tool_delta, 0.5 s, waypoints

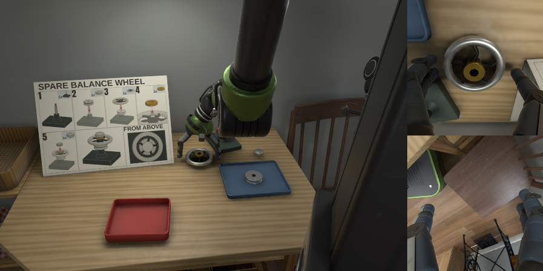R 493 520 770, 0 100 0, 37 0 93, 126, tips 0 -75 146, 12 74 147, -12 74 147. L -6 610 853, 0 100 0, -100 0 -3, 114, tips 0 66 145, 12 -65 147, -12 -65 146. Base. Camera 640, 1 53 85, 100 -2 0

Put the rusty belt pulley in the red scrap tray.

R500500500 L486487431500500503469t500482500i500515500m500518500 B500500500
